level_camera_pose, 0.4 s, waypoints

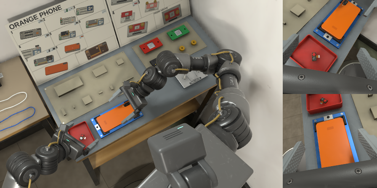R -35 1140 475, -66 65 -38, -50 0 87, 100. L -164 1106 361, 43 64 64, 83 0 -55, 110. Base. Camera 1217, 5 90 43, 100 -5 0
R491785369434565462450500587100 L459777340543564564583500445110 B500500500

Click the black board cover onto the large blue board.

R507774372431564466455500590110
